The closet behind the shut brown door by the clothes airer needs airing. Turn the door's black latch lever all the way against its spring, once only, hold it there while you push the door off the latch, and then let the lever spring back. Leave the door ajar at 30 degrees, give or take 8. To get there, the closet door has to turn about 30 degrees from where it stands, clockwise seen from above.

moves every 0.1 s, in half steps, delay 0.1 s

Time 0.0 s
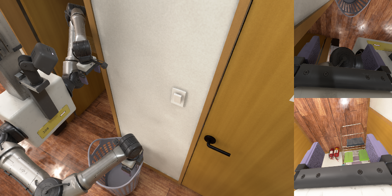C549 R481720338500600500548500588094e411689298 L422676441500600500452500412094e397625519

hold
R496502501506504500500 L498496501499500498500
R492506503515508499500 L494488502501500496500e502506506
R483516506530518500500 L489476504500498494500e505514513
R472522512547530501500 L484464508499496490500e502520518
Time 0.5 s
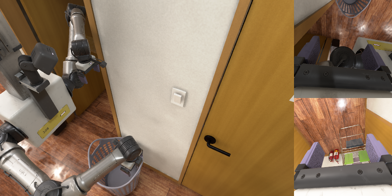C549 R480720338500600508552493585094e410691297 L421675442502600500452501412094e397626520

R464528512563542504500 L476458510495496485500e500528525
R458530514573550509500 L470454512492496484500e488528525
R455530516575554515500 L469458515492496484500e470524523
R454526514574554519500 L468464517492498484500
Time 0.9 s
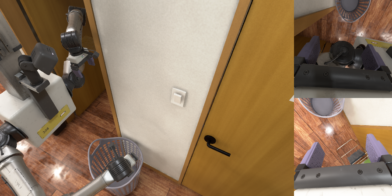C549 R472726341506585552577462552094e400707286 L416665444514599496455502411094e396631525

R455524511574554523500 L466470518492498482500
R458522508575554527500 L465476516489496480500
R458522508574554530500 L465482516489496480500
R460520505572552532500 L463486517492498482500
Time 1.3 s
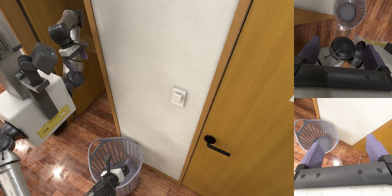C549 R462731343523548584594466494094e380729278 L408659448528595489458502409094e388638530

R461520503573550534500 L462488517491498480500
R460520501574550536500 L463492517491498480500e462536519
R460520501572548537500 L463496515491498480500
R461520497571546535500 L461500515491498480500
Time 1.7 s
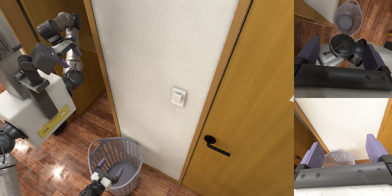C549 R454736344550510586586508450094e358746278 L400657451542589483459502409094e381645534

R462520494573546534500 L460502514491498480500
R460520495573546534500 L462504511491496480500
R457522491573546534500 L462506511491496480500
R458522489573546534500 L461508509490498478500
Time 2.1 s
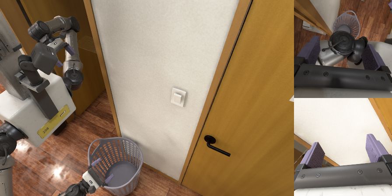C549 R445740342577486562557559443094e336757282 L392657454556580478462502408094e374653538

R458524487573546534500 L460510507490498478500
R455526486571548535500e436530541 L460510507490496478500
R455528486566546532500e444532547 L462510507493494479500
R456528490557540531500e458528544 L465510503494494483500
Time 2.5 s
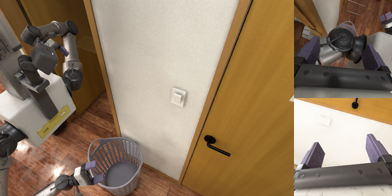C549 R435746339597486522520594472094e321762289 L383659456570567475465502407094e368662540

R468520492544532525500e472522537 L475510500495494487500
R481512494529520517500e484516527 L485506501497494491500
R490506497513510508500e493508515 L494502500498496494500
R497502499503504503500
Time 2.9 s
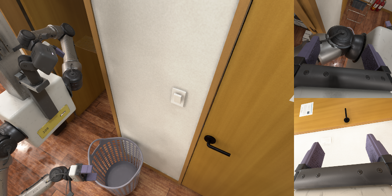C549 R428750338600500500500600500094e314766296 L378661456577559476469502405094e361667539

L498500501
hold
R500500500
B501500502
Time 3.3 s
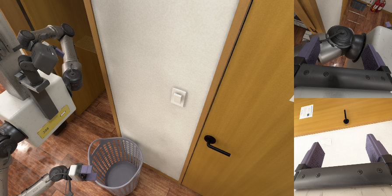C549 R428750338600500499500600500094e313767297 L377661456577559476469502405094e361667539

B505500506
L502500499 B511500511
B518500517
B523499523
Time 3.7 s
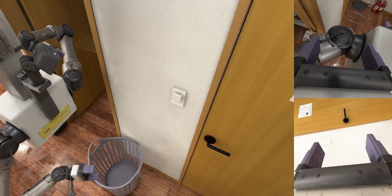C549 R434750338600500502500600500094e321767294 L380661455578559479472502404094e361667537

B529499529
B534498534
B539497538
B544496543
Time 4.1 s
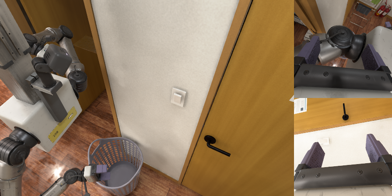C549 R450750339599500510500600500094e337767286 L386661451579559485480502402094e360667532

B549493547
B554490551
B557488554
B561485557
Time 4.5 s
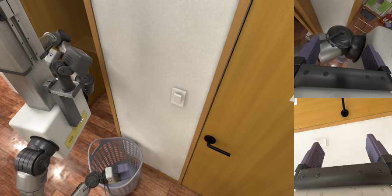C549 R477750341597500525500600500094e372767273 L398661442581559497495502400094e360667520

B563481560
B564477562
B565474563
B565470564
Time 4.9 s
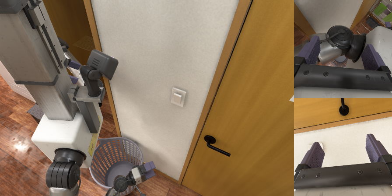C549 R510750344591500542500600500094e418767259 L413661429580559512514502401094e362667500

B564466564
B563464564
B560461564
B556459563
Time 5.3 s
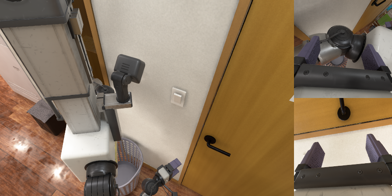C549 R542750348581500559500600500094e469767248 L430661413576559527533502405094e366667473

B553458561
B548457559
B543457557
B539459554
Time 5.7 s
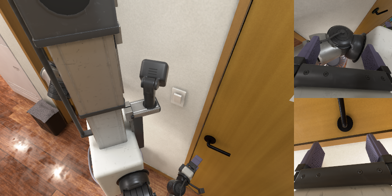C549 R570750354567500575500600500094e525767241 L447661394569559542551502414094e374667436

B535461550
B529463545
B525466541
B521469537
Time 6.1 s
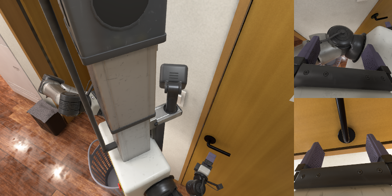C549 R584750357557500582500600500094e551767239 L458661381563559551562502421094e379667417

B517473532
B514478527
B510482521
B507487516
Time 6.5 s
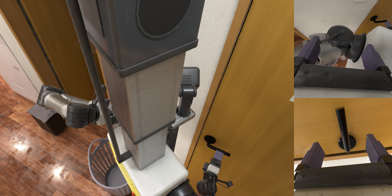C549 R593750360549500587500600500094e573767240 L465661372558559556569502428094e383667399

B504492510
hold
hold
hold
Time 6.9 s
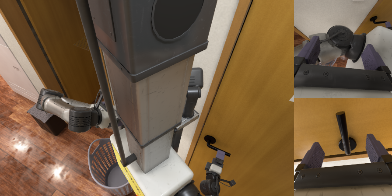C549 R595750361546500589500600500094e579767240 L467661370556559558571502429094e385667393

hold
hold
hold
hold
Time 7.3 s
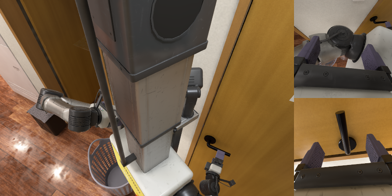C549 R595750361547500588500600500094e579767240 L466661370556559558571502429094e385667393

R511502507500500500460
R525502512500502500460
R539502521500502500460
R543504527500502500500
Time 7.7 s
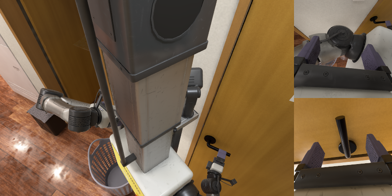C549 R598750363547500588500600500093e580767241 L466661370556559558571502429094e385667393

R539504529500502500460
R530502526500502500460
R517502519500502500460
R508502512500500500460
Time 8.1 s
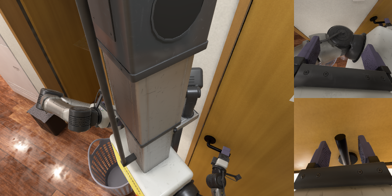C549 R606751369548500587500600500058e585767247 L466661370556559558571502429094e385667393

R502500506500500500460
R501500502500500500460
R500500500500500500464
hold
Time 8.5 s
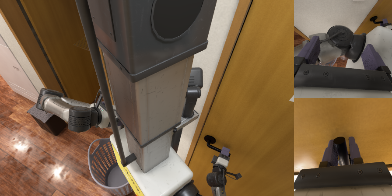C549 R607751370548500587500600500022e586768249 L466661370556559558571502429094e385667393

hold
R500506500504500507500
R500514500509500514500
R498522501512500523500
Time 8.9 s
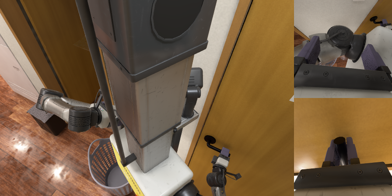C549 R607752370548500588497600502018e585768249 L466661370556559558571502429094e385667393

R496528501517500530500
R494530502518500534500
R492532503519502536500
R491530505519502536500
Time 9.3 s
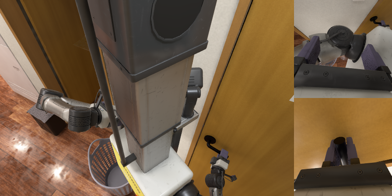C549 R606757370548499588476596514018e577772250 L466661370556559558571502429094e385667393

R489530506519502536500
R487528506519502536500
R486526507519502536500
R487522506515502531500
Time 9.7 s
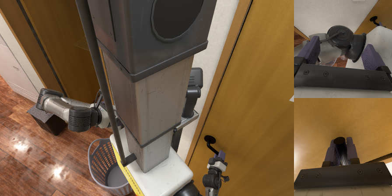C549 R604763371548499588455585525018e566777252 L466661370556559558571502429094e385667393

R487518506513502527500
R489514506512502521500
R491512505508502516500
R491510505
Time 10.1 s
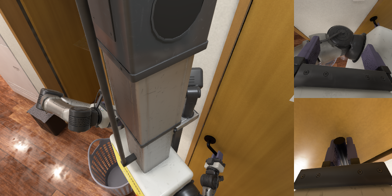C549 R602766373548499588443576532019e558780254 L467661370556559558571502429094e385667393

R491510505
hold
hold
R492512509503502509500
R494512515
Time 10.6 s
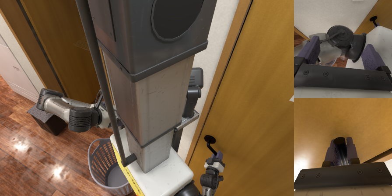C549 R602766373548499588443576532018e557780255 L467661370556559558571502429094e385667393

R501512527503504509500
R508512542503508509500
R517512562503510509500
R526512576503512509500
